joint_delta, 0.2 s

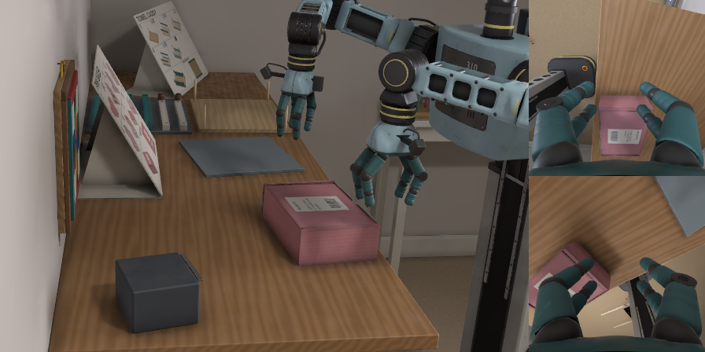R joints 113 53 -104 118 -78 87 14, 418 -180 172, 3 0 -100, -65 -76 -2, 60, tips 18 -38 131, 19 38 131, -19 38 131, -19 -38 131. L joints 104 67 -93 120 -82 94 53, 415 250 177, 4 0 -100, 100 -1 4, 60, tips 18 38 131, 19 -38 131, -19 -38 131, -19 38 131. Torso joints 665. Base. Camera 1061 1380 661, -33 -88 -34, -94 33 6

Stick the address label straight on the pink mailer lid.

done
